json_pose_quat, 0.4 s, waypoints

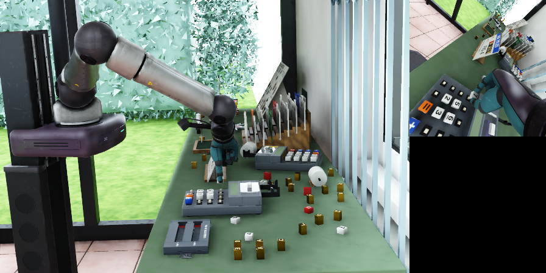R 481 0 76, 0 0 -100, -20 98 0, 6, tips 16 30 124, 16 58 126, 6 45 63, -10 42 56, -22 41 51. Base. Camera 829 -1436 501, -25 95 -21, 97 25 -5
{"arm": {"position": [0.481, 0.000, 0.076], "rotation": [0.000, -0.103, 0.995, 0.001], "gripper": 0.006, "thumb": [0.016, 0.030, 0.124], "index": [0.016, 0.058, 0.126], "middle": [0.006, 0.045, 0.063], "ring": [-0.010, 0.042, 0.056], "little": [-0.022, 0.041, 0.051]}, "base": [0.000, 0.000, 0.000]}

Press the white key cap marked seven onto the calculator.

{"arm": {"position": [0.482, 0.000, 0.064], "rotation": [-0.001, -0.095, 0.995, 0.000], "gripper": 0.000, "thumb": [0.018, 0.048, 0.119], "index": [0.019, 0.041, 0.120], "middle": [0.006, 0.045, 0.062], "ring": [-0.011, 0.042, 0.056], "little": [-0.021, 0.041, 0.051]}}
